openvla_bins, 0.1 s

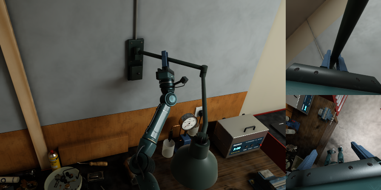R 661 291 648, 0 63 78, 85 42 -33, 110. L 100 -185 1007, -6 -99 11, 37 8 92, 18. Camera 2009, 4 -83 -56

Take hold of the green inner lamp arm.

128 128 128 128 128 128 255 124 131 122 131 141 126 33
